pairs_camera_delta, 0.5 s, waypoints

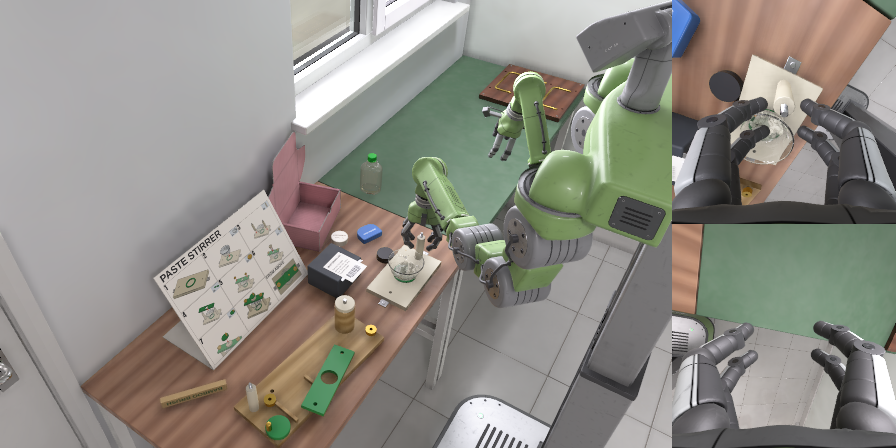R 499 -241 1783, -7 48 87, 28 -83 48, 66, tips 19 -41 147, 18 41 147, -18 41 147, -18 -41 146. L 248 51 1707, 0 75 66, 98 13 -15, 36, tips 18 25 146, 18 -26 147, -18 -25 146, -18 25 147. Base. Camera 1275, 0 -75 -67

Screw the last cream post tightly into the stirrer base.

R: position x=+0 y=+0 z=+0 rotation rx=+0.1 ry=+0.0 rz=+0.0 grip=-1 thumb thumb_x=+0 thumb_y=+0 thumb_z=+0 index index_x=+0 index_y=+0 index_z=+0 middle middle_x=+0 middle_y=+0 middle_z=+0 ring ring_x=+0 ring_y=+0 ring_z=+0 | L: position x=+0 y=-8 z=-7 grip=-1 thumb thumb_x=+1 thumb_y=+0 thumb_z=+0 index index_x=+0 index_y=+0 index_z=+0 middle middle_x=+0 middle_y=-1 middle_z=+0 ring ring_x=+0 ring_y=+1 ring_z=+0 | base forward=+0 left=+0 turn_left=+0.0
